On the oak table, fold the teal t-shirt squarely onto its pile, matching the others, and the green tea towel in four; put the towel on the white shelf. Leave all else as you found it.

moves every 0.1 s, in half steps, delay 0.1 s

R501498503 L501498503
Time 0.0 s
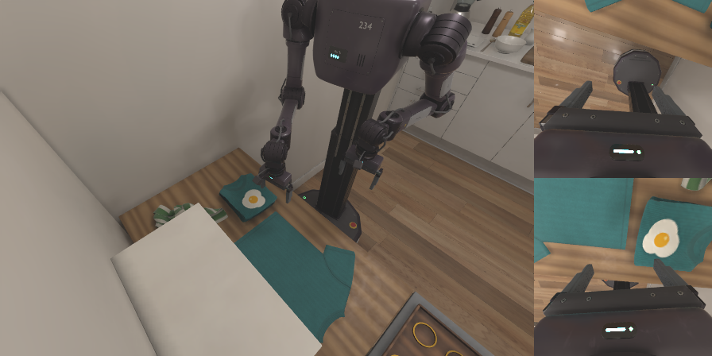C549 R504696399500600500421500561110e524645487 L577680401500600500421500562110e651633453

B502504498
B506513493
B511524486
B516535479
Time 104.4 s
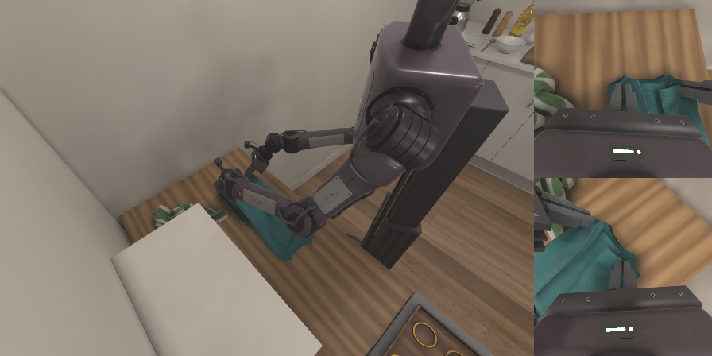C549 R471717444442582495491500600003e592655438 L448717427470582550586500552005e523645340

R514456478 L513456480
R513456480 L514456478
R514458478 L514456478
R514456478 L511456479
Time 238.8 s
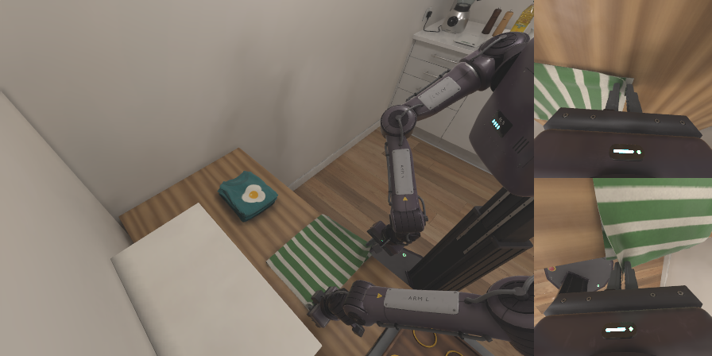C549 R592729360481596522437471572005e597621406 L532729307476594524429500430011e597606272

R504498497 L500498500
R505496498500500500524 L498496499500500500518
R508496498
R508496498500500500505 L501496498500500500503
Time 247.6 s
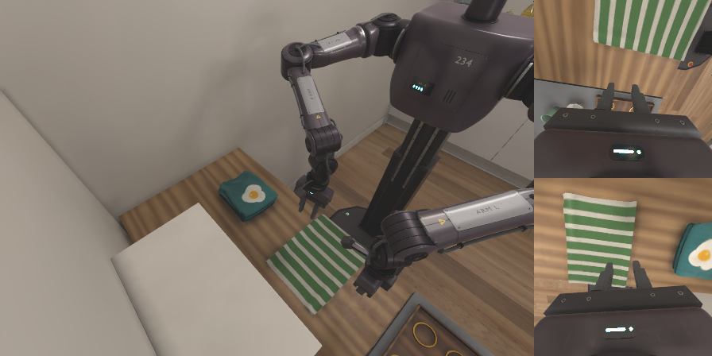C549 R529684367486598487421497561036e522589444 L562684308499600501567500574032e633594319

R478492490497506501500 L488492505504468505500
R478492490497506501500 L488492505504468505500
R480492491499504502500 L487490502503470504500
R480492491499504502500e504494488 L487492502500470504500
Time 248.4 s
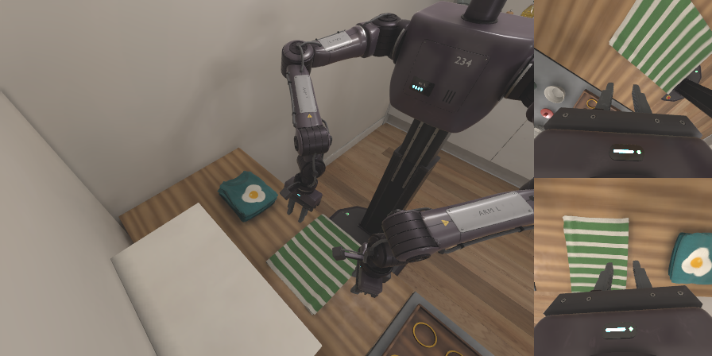C549 R519681363485598485426499567036e522587443 L555681309491600502526500597034e633596320

R481492490499506502500 L486492501500470504500
R481492492499504502500 L486492501502470505500
R481492492499504502500 L486492501500470504500
R482494490497504501500 L485492503500470504500
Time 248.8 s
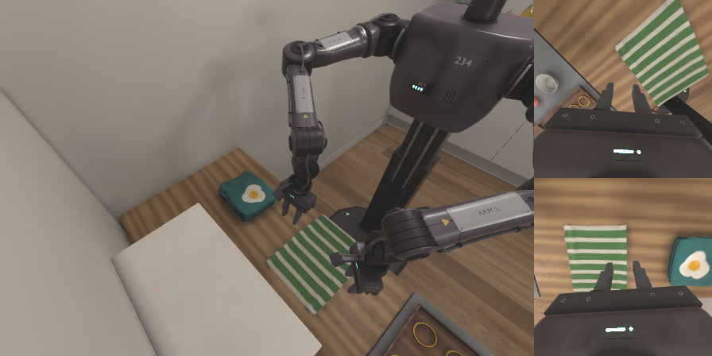C549 R514679360484598485428499570036e523587441 L552679309487599500502500600034e633597320

R482494490497504501500 L485492503500470504500
R482494490 L486494501500470504500
R485494490500504500500 L486496501499470506500
R484494491 L485494503497470505500
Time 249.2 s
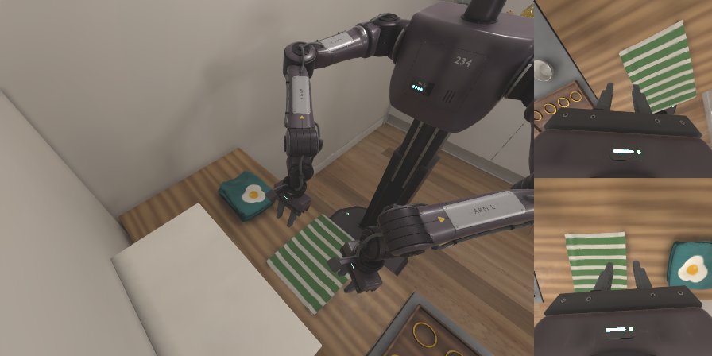C549 R509678357483597484430499572036e524587439 L548678309484599497479500598034e631598321

R484494491499504502500 L486494501498472504500
R482494490497504501500 L484494500498472504500
R482494490 L484494500497470505500
R485494490500502500500 L483494502497470505500
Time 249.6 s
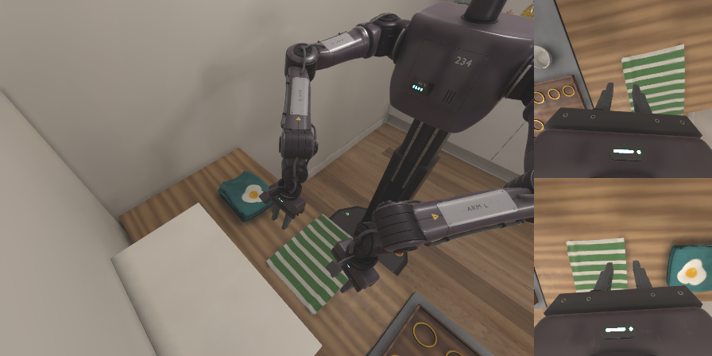C549 R505677355483597484432500574036e525587437 L544678308482598491457500590034e629599323

R488494489499504502500 L483494502497472505500
R487496491499504502500 L484496500498472504500
R489496492 L486496501498474504500
R494496494500502500500 L492496502498484504500
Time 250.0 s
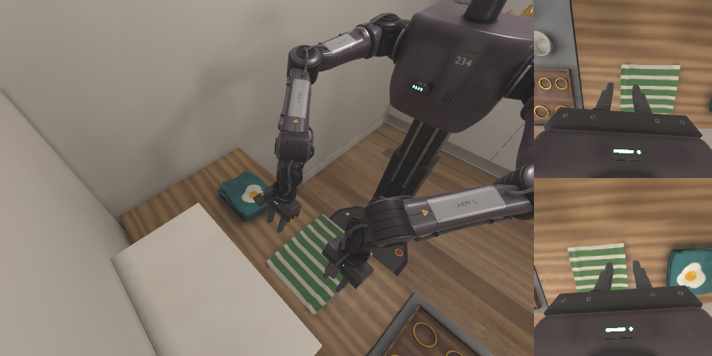C549 R502677352482597484434500575036e526587434 L539677308482597486438500579034e626600325

hold
hold
hold
L504498502
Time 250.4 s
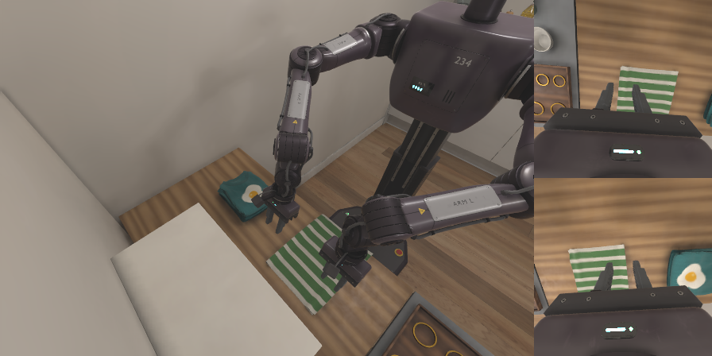C549 R501676351482597484435500576036e527587432 L538677308481597484434500576034e625600326

hold
R503500504 L504498502
hold
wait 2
R504502502 L504502502
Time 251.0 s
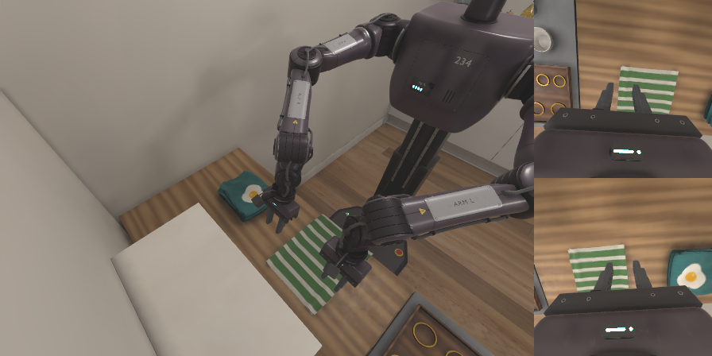C549 R501677351482597484435500576036e527587432 L539677308481597484435500576034e625600325

R504510502e506512489 L504512502e488506505
R503524504e505526491 L504524502e488520505
R503536504e505540491 L503534504e490536506
R501546503e506546489 L504544502e491542509
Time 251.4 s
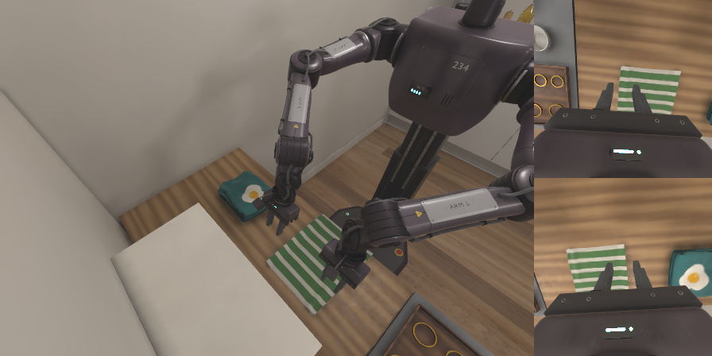C549 R501681351482597484435500576036e527590432 L539681308481597484435500576034e625602325

R502546501e507544490 L504546502e488540509
R504536502e505538491 L504536502e489534508
R503530504e504536493 L503530504e490534506
R501530503e505540491 L504532502e490536506
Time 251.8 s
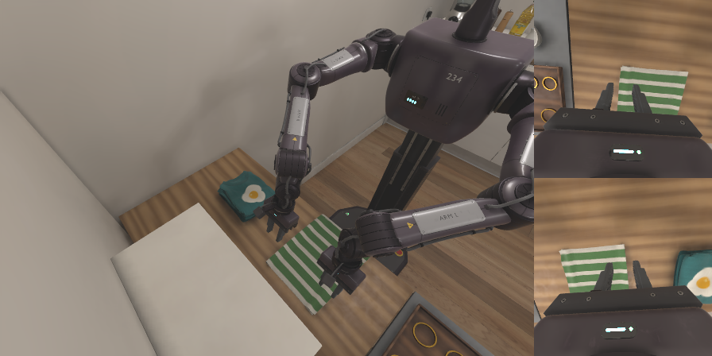C549 R501691351482597484435500576036e528599432 L539691308482597484435500576034e625611326

R503534504e505542491 L504536502e490538506
R504538502e505542491 L504538502e490538506
R502536501e505542491 L504536502e490540506
R502536501e505544491 L504536502e490540506
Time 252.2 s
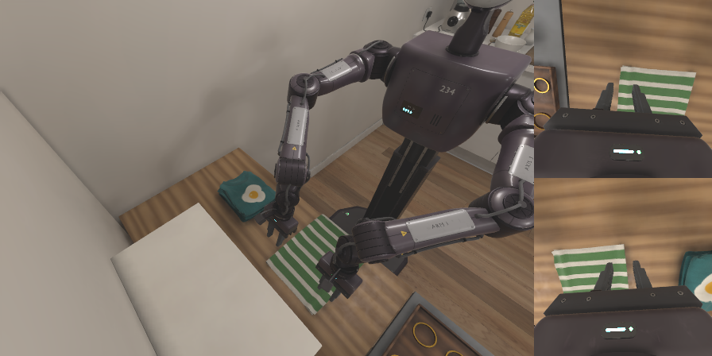C549 R501699351482597484435500576036e527607432 L539699308482597484435500576034e625619326

R503540504e505544491 L504540502e489540508
R503536504e504540493 L503534504e489536508
R501532503e505538491 L503532504e490534506
R501528503e504536493 L504528502e490534506
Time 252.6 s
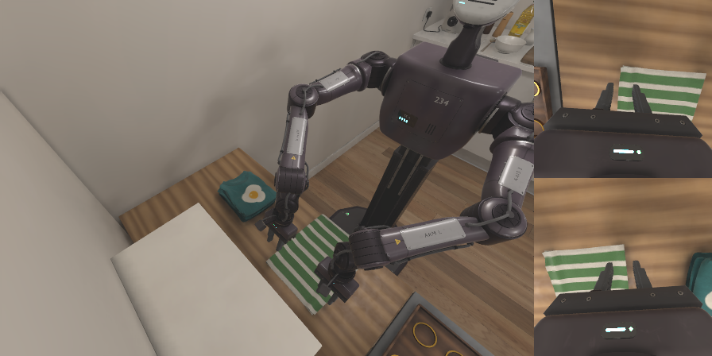C549 R501708351482597484435500576036e527616432 L539708308482597484435500576034e625628326

R504520502e504532493 L502520501e491530504
R504508502 L504508502e489516503
L504500502
hold
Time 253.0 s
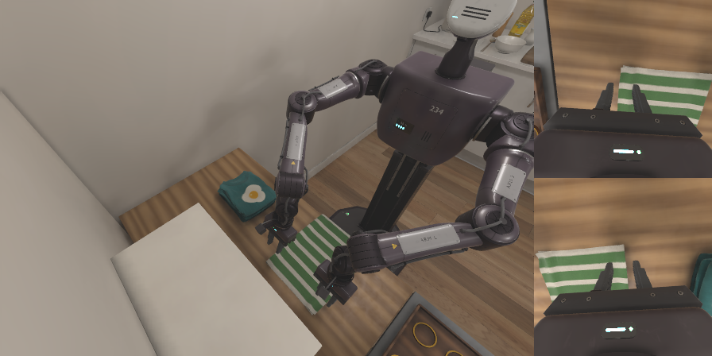C549 R501712351482597484435500576036e527622432 L539712308482597484435500576034e625634325

hold
hold
hold
Le492518511
L503498504e493536517
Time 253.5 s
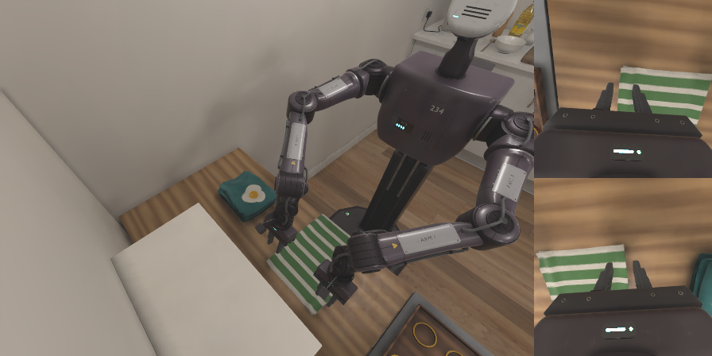C549 R501712351482597484435500576036e527622432 L539712308481597484435500576034e625634325

Le494542519
L504500502e493540521
Le492538523
Le493538526
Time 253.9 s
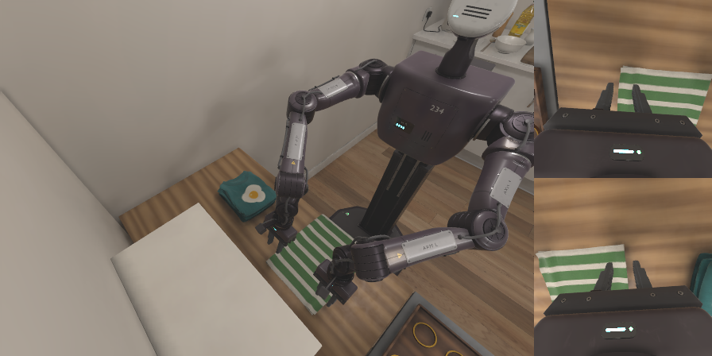C549 R501712351482597484435500576036e527622432 L539712308482597484435500576034e625643328

Le493536526
Le492534527
Le494534528
Le493534530
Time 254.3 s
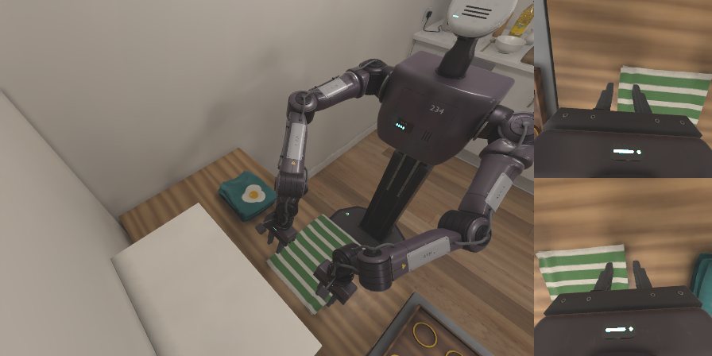C549 R501712351482597484435500576036e527622432 L539712308482597485435500576034e625651334

Le494532533
Le495532534
Le498530533
Le498530533
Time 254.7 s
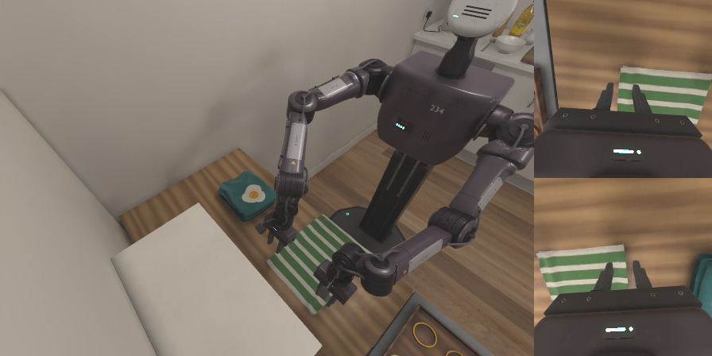C549 R501712351482597484435500576036e527622432 L539712308482597485435500576034e625660341

Le502528530
Le503524529
Le505520525
Le506518522
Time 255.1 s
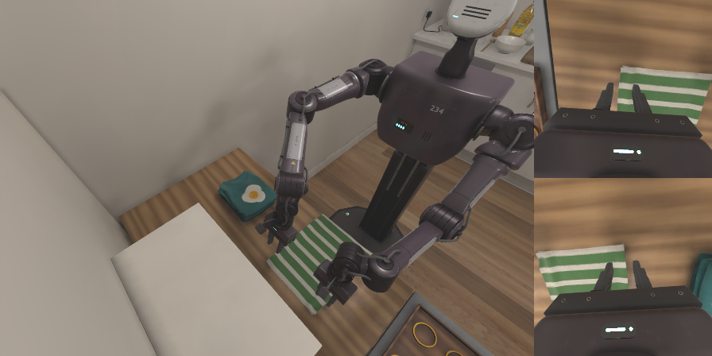C549 R501712351482597484435500576036e527622432 L539712308482597485435499576034e625667349

Le506516519
L502498501498500499500e505514516
Le503510511
hold
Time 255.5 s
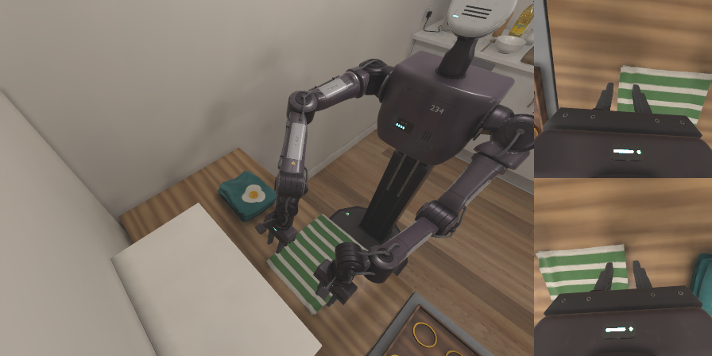C549 R501712351482597484435500576036e527622432 L539712308482597485435500576034e627672355

hold
hold
hold
Re505518496
Re504538500
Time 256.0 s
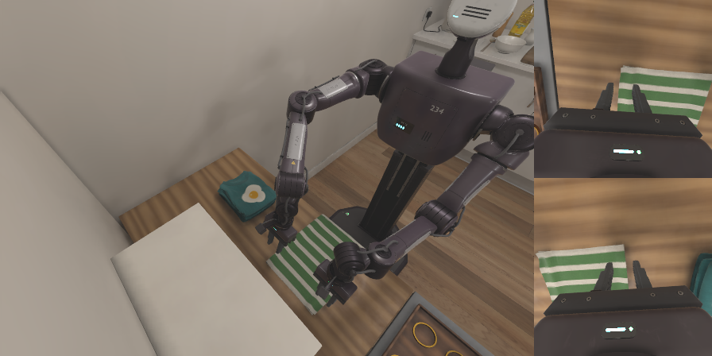C549 R501712351482597484435500576036e527622432 L539712308482597484435500576034e627673356

Re506548501
Re509548500
Re512546499
Re514542496
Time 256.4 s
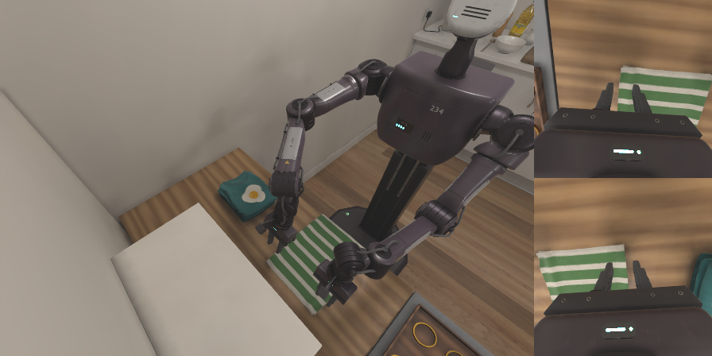C549 R501711351482597484435500576036e528631434 L539712308482597484434500576034e627673356

Re516542495
Re519544494
Re519540494
Re520536493
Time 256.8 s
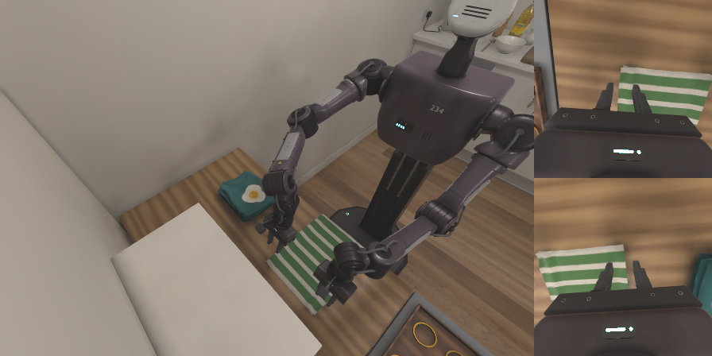C549 R501712351482597484435500576036e530641435 L539712308482597484434500576034e627672356

Re523538492
Re525536491
Re525534491
R504498500e528534490
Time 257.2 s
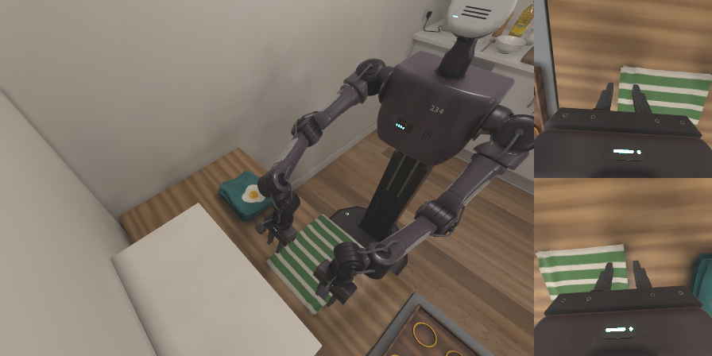C549 R501712351482597484435500576036e535649434 L539712308482597484435500576034e627673356

Re530534491
Re530532491
Re532532492
Re533530493
